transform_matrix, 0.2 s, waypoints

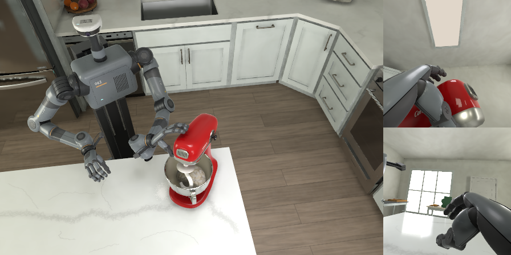R 504 -249 1089, 78 24 -57, 61 -47 63, 46, tips 16 15 124, 26 78 125, 6 78 124, -15 78 121. L 689 60 1275, 85 50 -14, 9 -41 -91, 96, tips 19 24 116, 30 -115 118, 6 -115 119, -19 -116 116. Base. Camera 1342 -312 2255, -54 36 -76, 57 82 -2
right matrix: 0.121 0.610 0.783 0.504 0.848 -0.474 0.238 -0.249 0.516 0.635 -0.575 1.089; gripper: 0.046; thumb: 0.016 0.015 0.124; index: 0.026 0.078 0.125; middle: 0.006 0.078 0.124; ring: -0.015 0.078 0.121
left matrix: 0.515 0.090 0.853 0.689 -0.762 -0.408 0.503 0.060 0.393 -0.909 -0.142 1.275; gripper: 0.096; thumb: 0.019 0.024 0.116; index: 0.030 -0.115 0.118; middle: 0.006 -0.115 0.119; ring: -0.019 -0.116 0.116
base: 0.000 0.000 0.000

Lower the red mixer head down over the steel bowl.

right matrix: 0.120 0.609 0.784 0.503 0.849 -0.472 0.237 -0.247 0.515 0.637 -0.574 1.090; thumb: 0.017 0.015 0.124; middle: 0.006 0.079 0.124
left matrix: 0.533 0.041 0.845 0.697 -0.796 -0.314 0.517 0.051 0.286 -0.949 -0.134 1.260; thumb: 0.016 0.019 0.117; middle: 0.006 -0.116 0.119
base: 0.000 0.000 0.001
